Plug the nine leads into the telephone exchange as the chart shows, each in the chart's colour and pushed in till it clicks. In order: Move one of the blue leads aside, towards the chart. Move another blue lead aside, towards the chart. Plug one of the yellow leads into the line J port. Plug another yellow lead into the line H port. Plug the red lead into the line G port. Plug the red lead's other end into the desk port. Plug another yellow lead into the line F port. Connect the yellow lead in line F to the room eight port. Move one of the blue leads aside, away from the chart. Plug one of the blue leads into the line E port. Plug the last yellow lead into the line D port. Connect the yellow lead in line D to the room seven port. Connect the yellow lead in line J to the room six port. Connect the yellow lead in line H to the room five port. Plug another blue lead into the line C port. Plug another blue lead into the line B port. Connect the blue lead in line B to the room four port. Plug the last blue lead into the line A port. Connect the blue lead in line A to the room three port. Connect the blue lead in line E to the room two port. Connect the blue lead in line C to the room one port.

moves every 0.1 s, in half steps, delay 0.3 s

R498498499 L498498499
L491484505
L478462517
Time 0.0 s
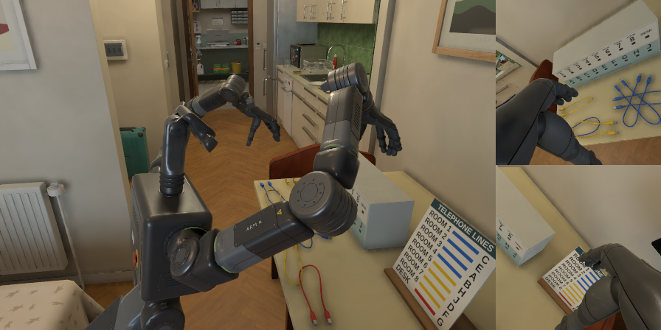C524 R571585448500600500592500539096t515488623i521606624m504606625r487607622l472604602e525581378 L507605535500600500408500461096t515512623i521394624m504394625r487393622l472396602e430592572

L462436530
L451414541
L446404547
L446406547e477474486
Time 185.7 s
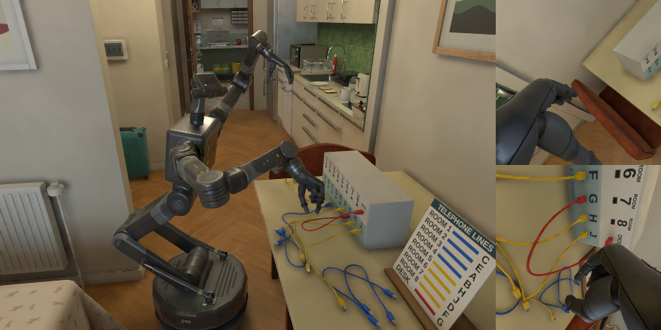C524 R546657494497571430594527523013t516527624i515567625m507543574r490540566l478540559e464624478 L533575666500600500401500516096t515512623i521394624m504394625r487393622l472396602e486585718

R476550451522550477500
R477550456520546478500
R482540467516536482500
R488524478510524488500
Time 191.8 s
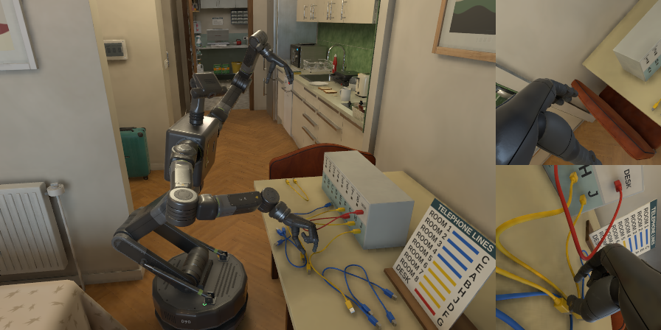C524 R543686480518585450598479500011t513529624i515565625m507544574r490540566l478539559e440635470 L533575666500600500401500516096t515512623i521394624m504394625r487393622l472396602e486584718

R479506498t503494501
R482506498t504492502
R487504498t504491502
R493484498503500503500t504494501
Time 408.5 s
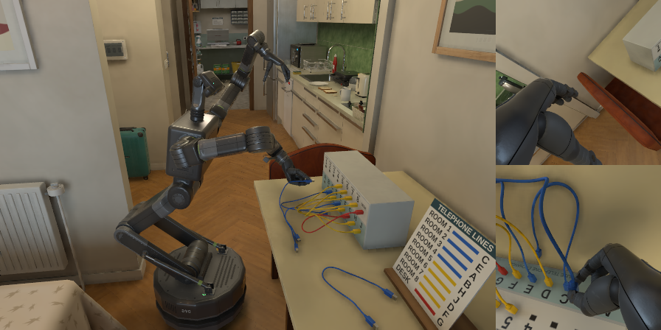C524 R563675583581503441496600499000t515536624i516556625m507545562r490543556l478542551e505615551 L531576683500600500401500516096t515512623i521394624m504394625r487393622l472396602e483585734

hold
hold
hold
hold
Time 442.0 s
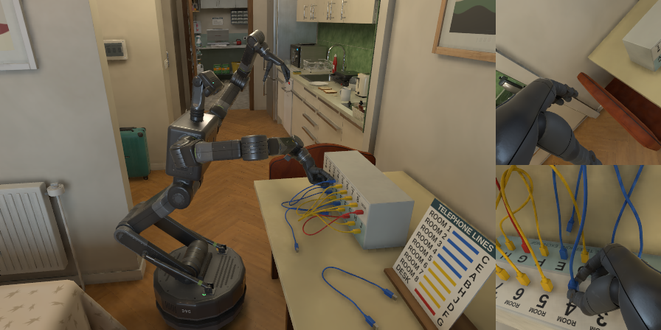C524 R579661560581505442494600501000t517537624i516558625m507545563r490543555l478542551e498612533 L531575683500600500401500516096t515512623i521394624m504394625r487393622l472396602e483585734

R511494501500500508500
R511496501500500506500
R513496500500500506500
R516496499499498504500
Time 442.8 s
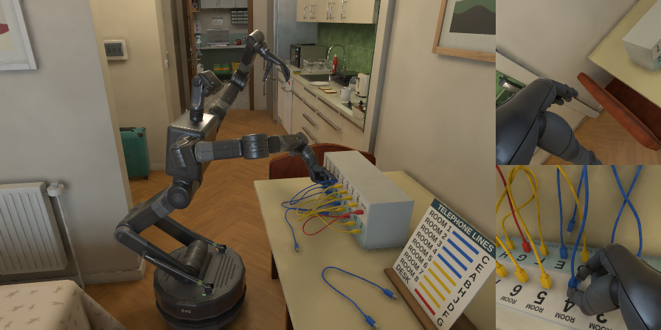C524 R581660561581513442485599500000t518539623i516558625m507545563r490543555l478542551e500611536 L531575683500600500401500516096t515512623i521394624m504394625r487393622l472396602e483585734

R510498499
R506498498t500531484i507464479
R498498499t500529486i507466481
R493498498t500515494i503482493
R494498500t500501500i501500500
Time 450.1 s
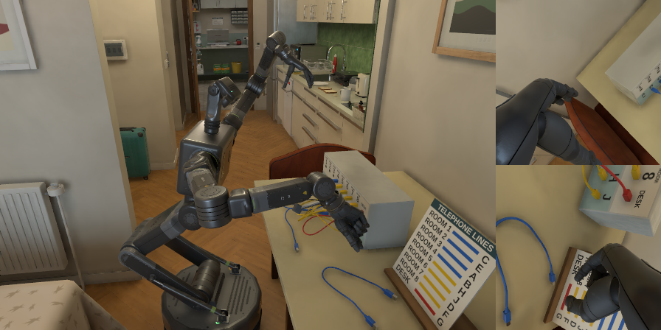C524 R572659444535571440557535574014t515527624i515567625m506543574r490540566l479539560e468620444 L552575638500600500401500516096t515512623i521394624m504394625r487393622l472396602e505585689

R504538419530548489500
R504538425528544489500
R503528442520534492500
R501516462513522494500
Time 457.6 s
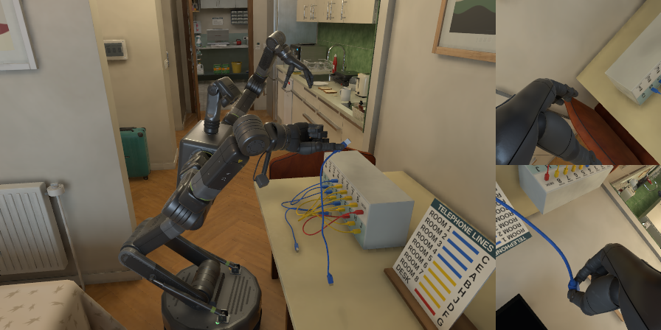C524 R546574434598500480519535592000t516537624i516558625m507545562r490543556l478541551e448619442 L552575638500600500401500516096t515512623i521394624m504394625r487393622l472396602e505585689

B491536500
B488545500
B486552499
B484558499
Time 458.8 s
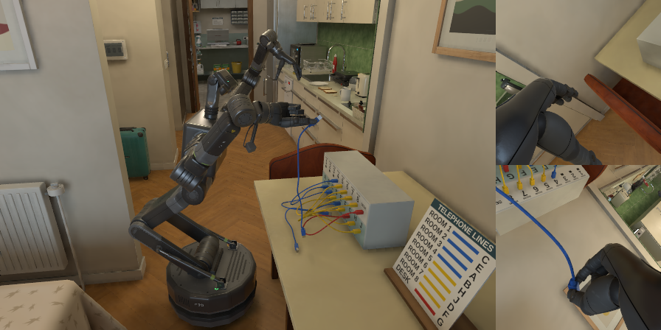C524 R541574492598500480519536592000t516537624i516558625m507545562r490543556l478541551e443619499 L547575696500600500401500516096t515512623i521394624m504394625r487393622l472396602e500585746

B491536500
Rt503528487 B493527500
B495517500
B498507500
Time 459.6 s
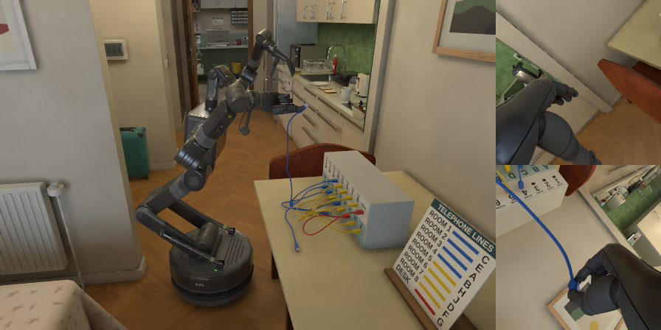C524 R537574524598499480519536591000t516537624i516558625m507545562r490543556l478541551e439619532 L543575728500600500401500517096t515512623i521394624m504394625r487393622l472396602e497585778

hold
hold
hold
hold
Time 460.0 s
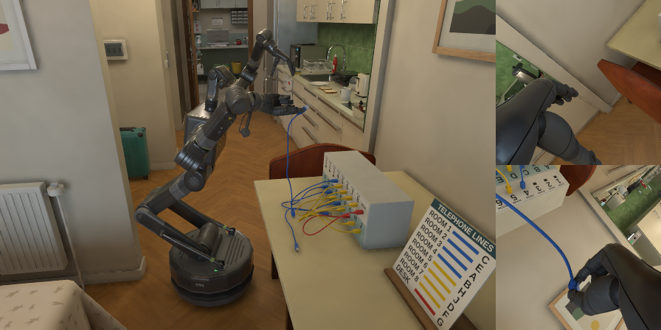C524 R537575523598500480519535592000t516537624i516558625m507545562r490543556l478541551e439619531 L544575727500600500401500517096t515512623i521394624m504394625r487393622l472396602e497585778

hold
hold
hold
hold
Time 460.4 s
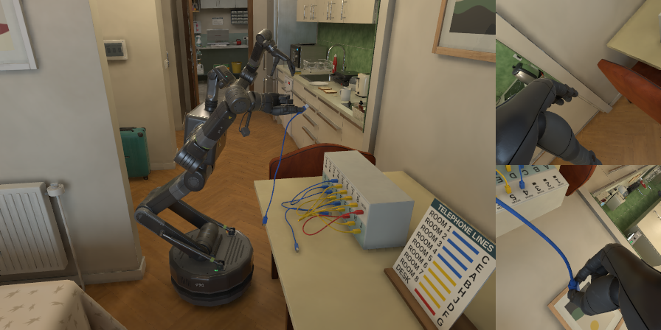C524 R537574523598500480519535592000t516537624i516558625m507545562r490543556l478541551e439619531 L544575727500600500401500517096t515512623i521394624m504394625r487393622l472396602e497585778

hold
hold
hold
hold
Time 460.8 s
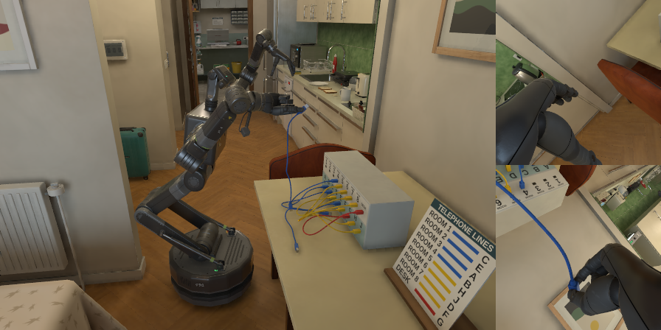C524 R537574523598500480519535592000t516537624i516558625m507545562r490543556l478541551e439619531 L544575727500600500401500517096t515512623i521394624m504394625r487393622l472396602e497585778

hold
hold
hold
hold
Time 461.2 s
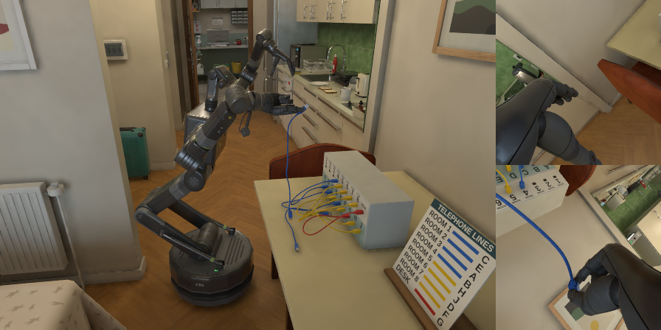C524 R537574523598500480519535592000t516537624i516558625m507545562r490543556l478541551e439619531 L544575727500600500401500517096t515512623i521394624m504394625r487393622l472396602e497585778

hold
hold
R499528509496502499500
R501562516490506503500t503527488
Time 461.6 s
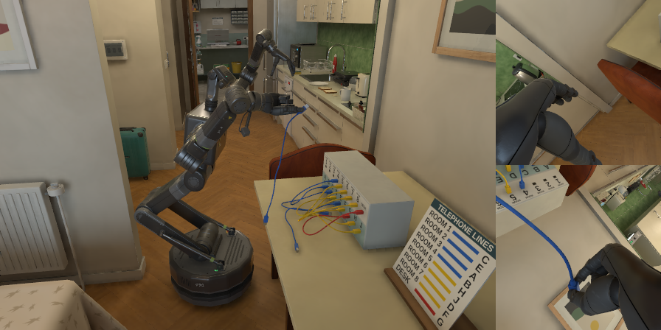C524 R537574523598500480519535592000t516537624i516558625m507545562r490543556l478541551e439619531 L544575727500600500401500517096t515512623i521394624m504394625r487393622l472396602e497585778

R505592530481512514500
R509606548474514525500
R514608569471514528500
R516598585469514527500
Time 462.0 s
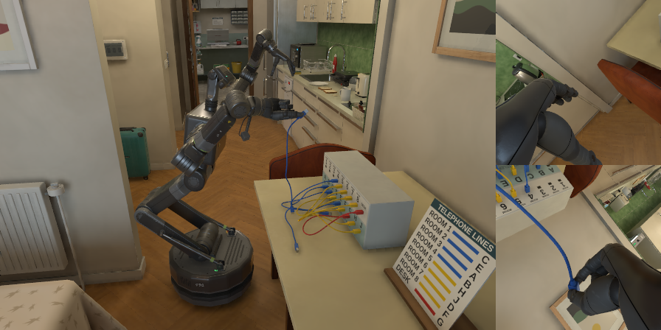C524 R537581524597500478521539590000t516537624i516558625m507545562r490543556l478541551e435622531 L544575727500600500401500517096t515512623i521394624m504394625r487393622l472396602e497585778

R521590600464514526500
R524580608463514522500
R525576612460512519500
R524578610460512519500e582466506
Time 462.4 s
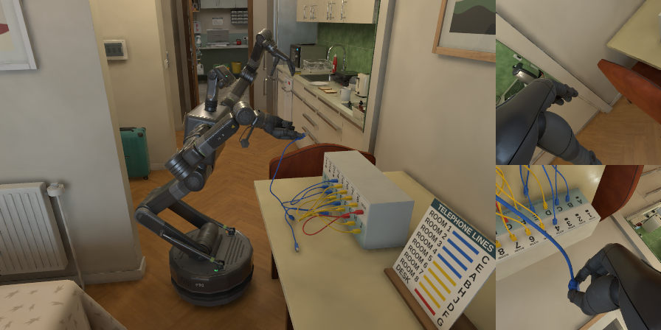C524 R540605537593511466521560577000t515537624i516558625m507545562r490543556l478541551e431626531 L544575727500600500401500517096t515512623i521394624m504394625r487393622l472396602e497585778

R522584602459510522500e598460513 Le497496503
R518590597459508523500e614466523
R514600590460506525500e627476535
R511600582462504525500e631484549
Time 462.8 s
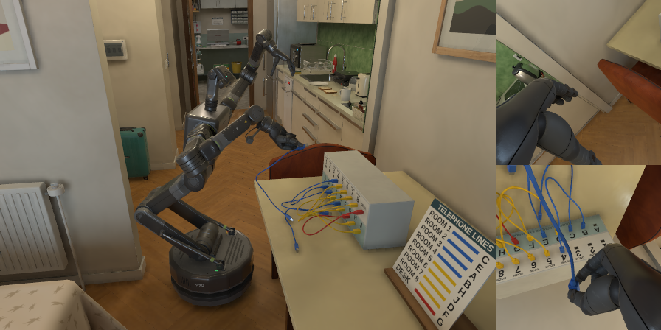C524 R545622560587513453516583554000t515537624i516558625m507545562r490543556l478541551e443622531 L544575727500600500401500517096t515512623i521394624m504394625r487393622l472396602e497585778

R509606575462502520500e627500556
R511612568465502515500e620516561
R528612561471500507500e613532571
R549608554475500502500
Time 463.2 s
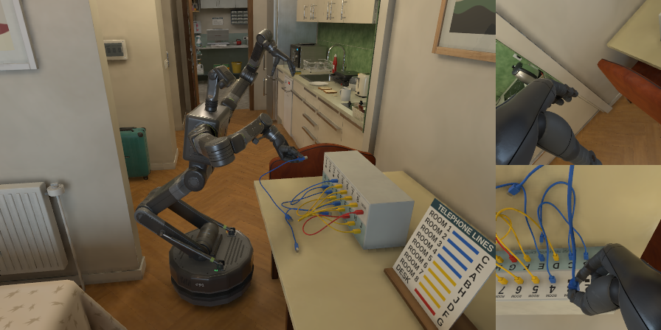C524 R549644579582513445502597525000t515537624i516558625m507545562r490543556l478541551e470616538 L544575727500600500401500517096t515512623i521394624m504394625r487393622l472396602e497585778

R570594543485500500500
R581576531
R571550518500498500500
R550528507
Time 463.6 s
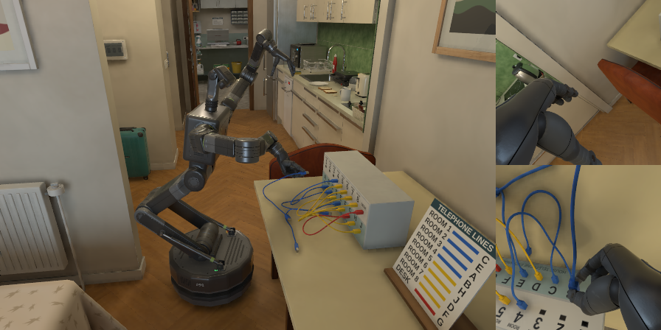C524 R557670593581504442495600500000t515537624i516558625m507545562r490543556l478541551e498625557 L544575727500600500401500517096t515512623i521394624m504394625r487393622l472396602e497585778

R525510500
hold
hold
hold
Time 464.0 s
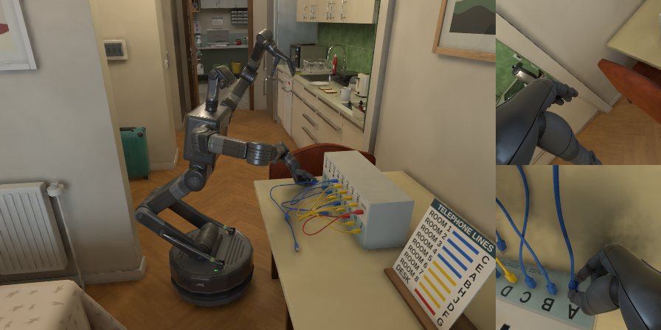C524 R571680597581503442496600499000t515537624i516558625m507545562r490543556l478541551e504630563 L544575728500600500401500517096t515512623i521394624m504394625r487393622l472396602e497585778

hold
hold
R499498496
hold
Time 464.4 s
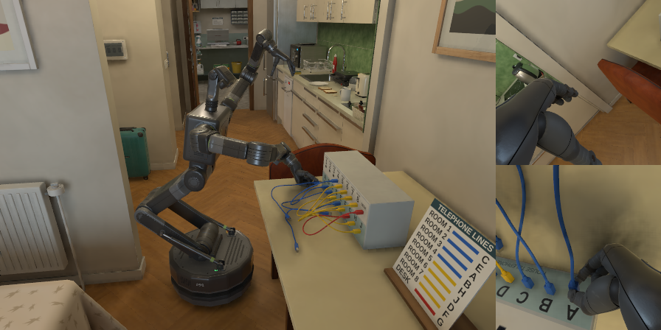C524 R571680597582503442495600500000t515537624i516558625m507545562r490543556l478541551e504630563 L544575728500600500401500517096t515512623i521394624m504394625r487393622l472396602e497585778

R499498496
hold
hold
hold
R501496502506500500500
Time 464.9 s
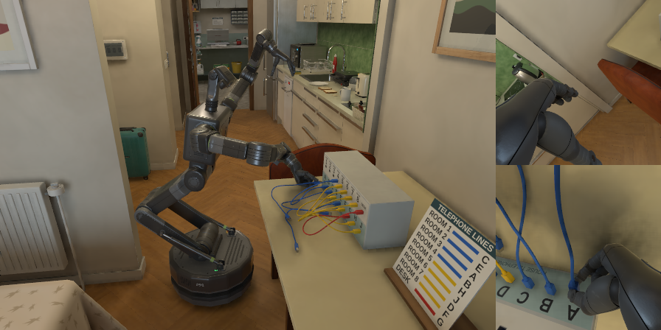C524 R571681597582503442495600500000t515537624i516558625m507545562r490543556l478541551e503630563 L544575728500600500401500517096t515512623i521394624m504394625r487393622l472396602e497585778

R505496503513498500500
R509496501
R508498499504500501500
R509498501
R509498501
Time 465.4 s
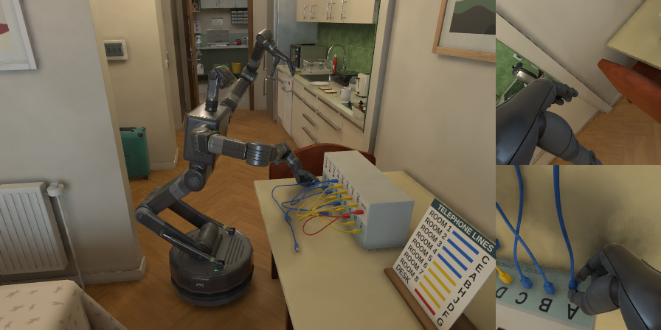C524 R572680597582507443495600505000t515537624i516558625m507545562r490543556l478541551e503629562 L544575728500600500401500517096t515512623i521394624m504394625r487393622l472396602e497585778

R506498500t502527488i506471485
R504498499
hold
hold
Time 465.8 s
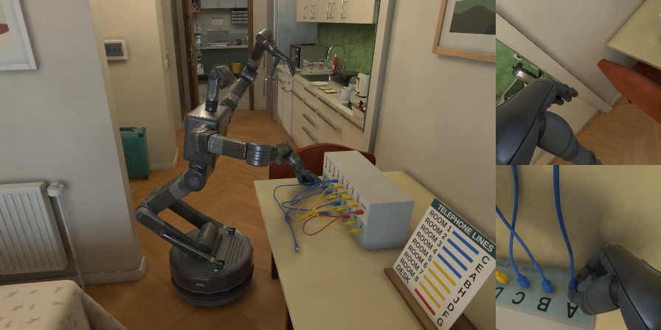C524 R574680597582508443495600506000t515537624i516558625m507545562r490543556l478541551e503630562 L544575728500600500401500517096t515512623i521394624m504394625r487393622l472396602e497585778

hold
R504496501499498503500t504535482i508464478
R509496501499498504500t505537480i509462476
R511494501500498506500
R511494501500498506500
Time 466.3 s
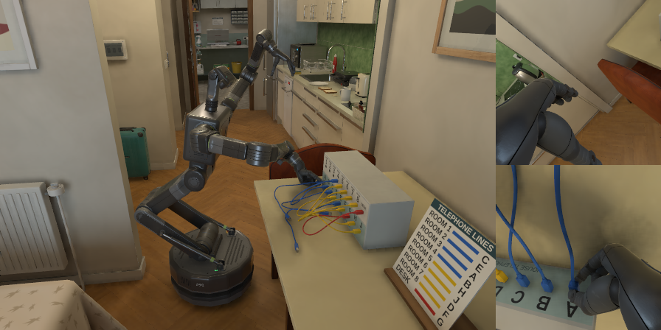C524 R575680597582507443495600506000t515537624i516558625m507545562r490543556l478541551e503630563 L544575727500600500401500517096t515512623i521394624m504394625r487393622l472396602e497585778

R511494503500498506500
R515494501500498506500
R518494503499498504500
R520496502499498503500
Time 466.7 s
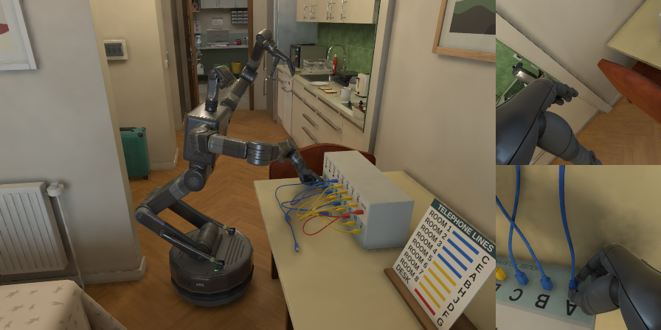C524 R576680598582511444490599505000t516538624i516558625m507545562r490543556l478541551e504629563 L544575727500600500401500517096t515512623i521394624m504394625r487393622l472396602e497585778

hold
hold
R511496501502500499500
Rt502536481
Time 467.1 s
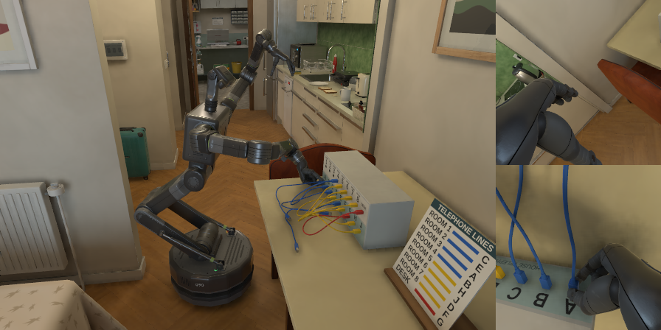C524 R578680598582514444486599504000t517538624i516558625m507545562r490543556l478541551e505628565 L543575727500600500401500517096t515512623i521394624m504394625r487393622l472396602e497585778

hold
R509496501t501534482i508463477
R502496499t500531485i507465480
R495498497t499523490i505473487
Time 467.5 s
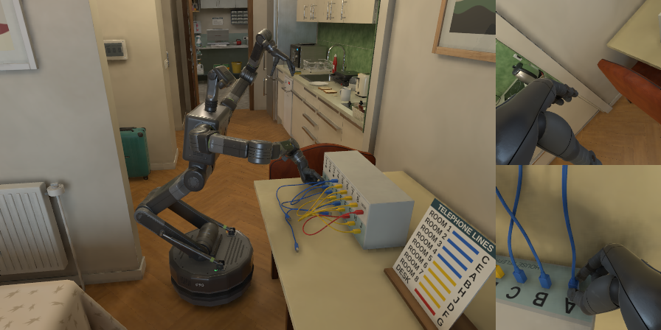C524 R578680598581514444486599505000t517538624i516558625m507545562r490543556l478541551e505628565 L543575727500600500401500517096t515512623i521394624m504394625r487393622l472396602e497585778

R493498498t500508498i501490497
Rt501500500i500501500
Rt501500500i500501500
Rt501499499i500502499
Rt500499499i499501499
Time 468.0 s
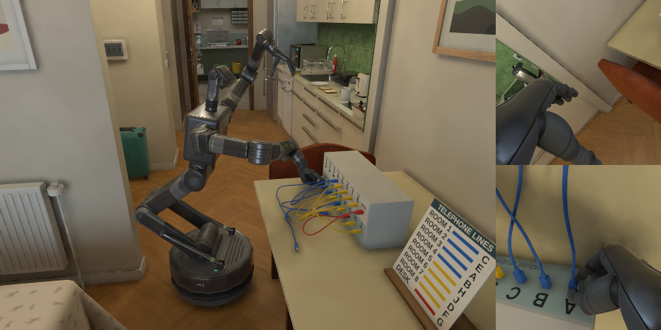C524 R578680598582514444486599505000t516537624i516558625m507545562r490543556l478541551e505628564 L544576728500600500401500516096t515512623i521394624m504394625r487393622l472396602e497585778

Rt500494500i499505500m500500502r500499501l500499501
Rt499491500i499507500r500499504l501497503
Ri500505500m500499507l500499504
Rt499496500i500502500m500499504r500499507l500499503
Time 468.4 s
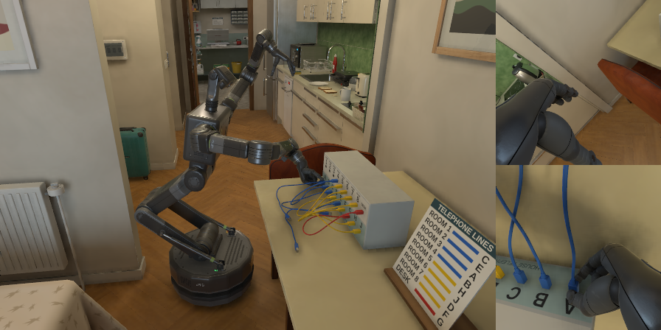C524 R578680598582514444486599505003t517535624i516561625m507545562r490543556l478541551e504628564 L544575728500600500401500516096t515512623i521394624m504394625r487393622l472396602e497585778

Rm500499507l500501504
R497498499m500500505r500499505
R494498500i500499500m500500505r500500502l500500503
R482494508r500500501
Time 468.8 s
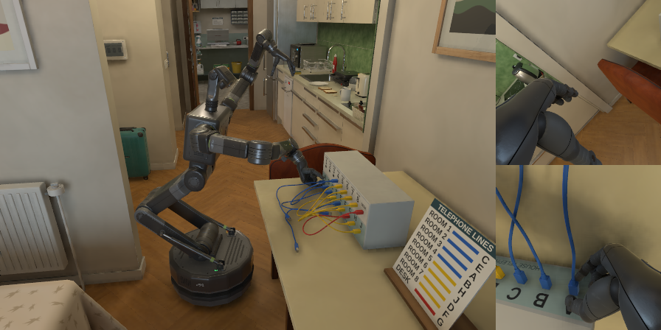C524 R577680598582514444486599505014t516527624i515567625m507544568r490541561l478540555e504628564 L544575728500600500401500517096t515512623i521394624m504394625r487393622l472396602e497585778

R464488518500498500500r500500501e497488499
R438470522500486500500l501500501e484476482
R415452516500474500500
R404436501500464500500
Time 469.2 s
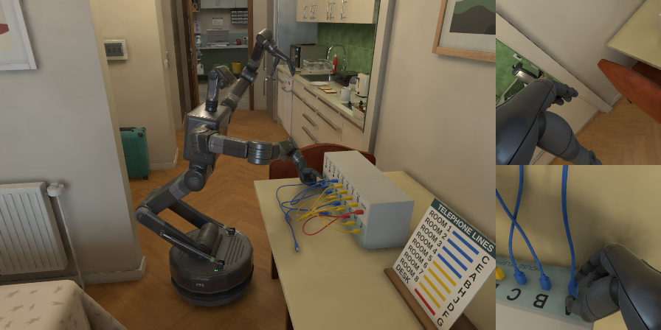C524 R576680598582514444486599505014t516527624i515567625m507543573r490541565l478540558e504628564 L544575728500600500401500517096t515512623i521394624m504394625r487393622l472396602e497585778

R403422487500456500500
R406418481500450500500
R410422482500450500500
R426434486499458498500
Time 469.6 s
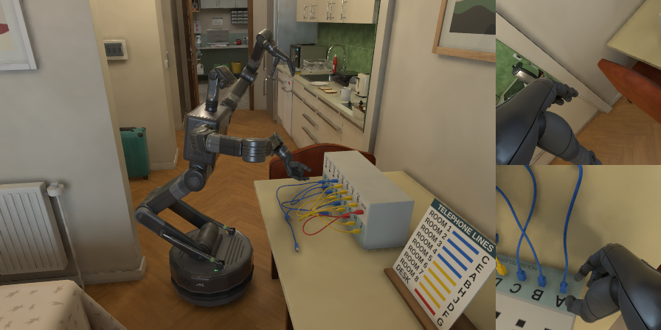C524 R558669602592514463485599502014t515527624i515567625m507543574r490540566l479539559e490620550 L544575728500600500401500517096t515512623i521394624m504394625r487393622l472396602e497585778

R457458490500476500500
R484482497500490500500
hold
hold
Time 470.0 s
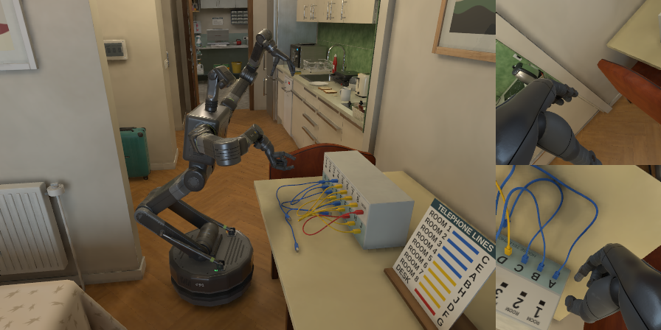C524 R542655600599514492486599498014t515527624i515567625m507543574r490540566l479540559e470617538 L544575727500600500401500517096t515512623i521394624m504394625r487393622l472396602e497585778

hold
R498498492511508501500
R496500487523518501500
R496502480537528503500
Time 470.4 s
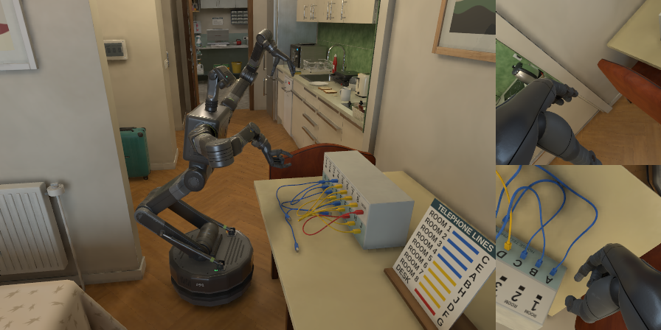C524 R540653600599514497486599497014t515527624i515567625m507543574r490540566l479540559e466617537 L544576727500600500401500517096t515512623i521394624m504394625r487393622l472396602e497585778

R496502474545534504500e467510487
R495500472549538503500e465508490
R495500470547540502500e468510491
R497500470547544502500e472510492
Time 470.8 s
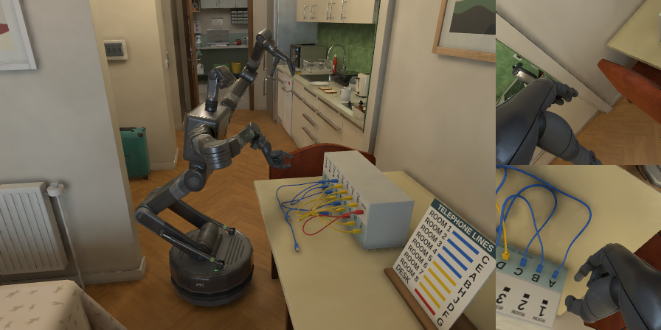C524 R540654597598517487485598514014t515527624i515567625m507543574r490540566l479540559e463619535 L544575727500600500401500517096t515512623i521394624m504394625r487393622l472396602e497585778

R497498470545544503500
R494496468543544503500
R494496468541546504500
R495494466540548502500
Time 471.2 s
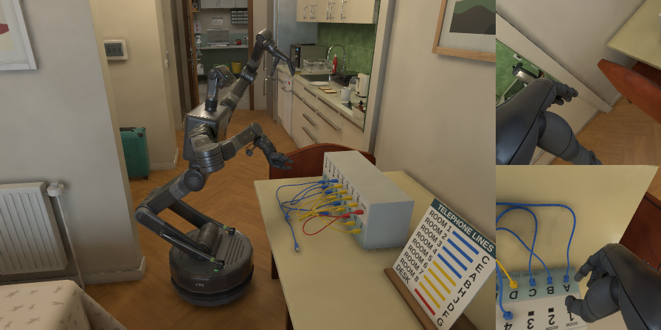C524 R539655589588529464495583555014t515527624i515567625m507543574r490540566l479540559e455621533 L544575727500600500401500517096t515512623i521394624m504394625r487393622l472396602e496585778

R497496463539548502500
R495496464536550501500
R494496462534552502500
R496496459534552500500
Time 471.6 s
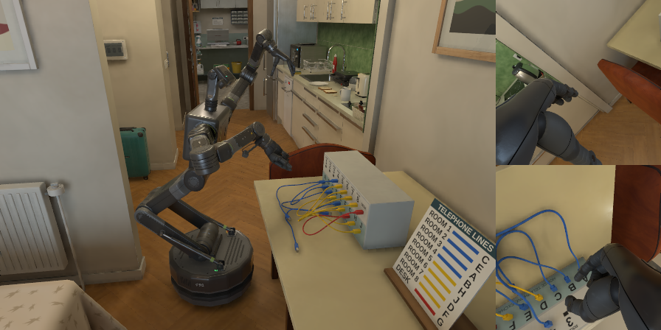C524 R538655582574543448514565574014t515527624i515567625m507543574r490540566l479540559e452623532 L544575727500600500401500517096t515512623i521394624m504394625r487393622l472396602e496585778

R495498458531552499500
R494500454530556497500
R493500452528556495500
R494504449527556493500
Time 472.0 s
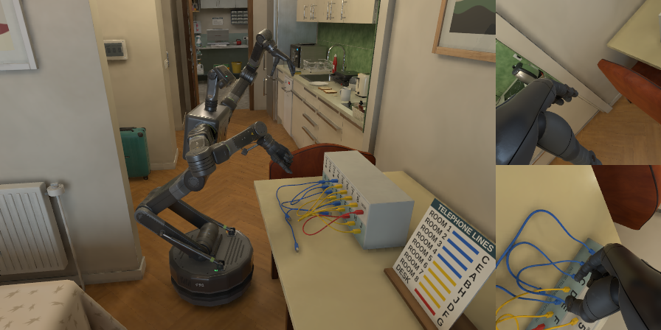C524 R536655574552559438543545579014t515527624i515567625m507543574r490540566l479540559e448624532 L544575727500600500401500517096t515512623i521394624m504394625r487393622l472396602e497585778

R493512446527556492500
R493520439526556490500
R493530433525554488500
R494546427529550485500
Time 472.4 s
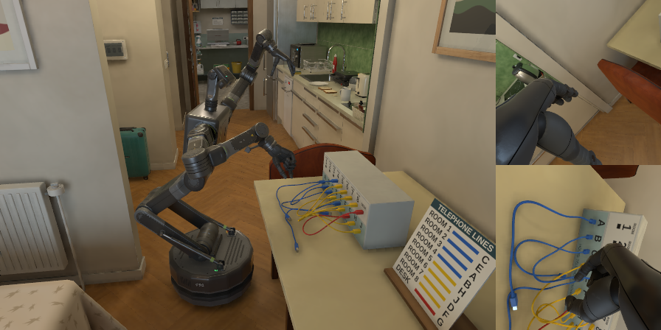C524 R534656563527572436573528562014t515527624i515567625m507543574r490540566l479540559e445625531 L544575727500600500401500517096t515512623i521394624m504394625r487393622l472396602e497585778

R493560425533542483500
R495554439528530489500
R497540459521516493500
R498520482511506496500
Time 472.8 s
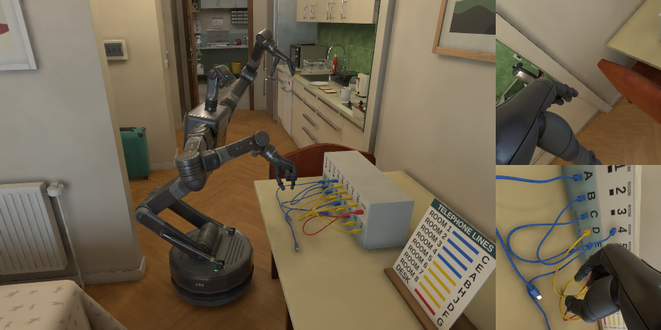C524 R532664549510583445594510532014t515527624i515567625m507543574r490540566l479540559e437628531 L544575727500600500401500517096t515512623i521394624m504394625r487393622l472396602e497585778

hold
hold
hold
hold
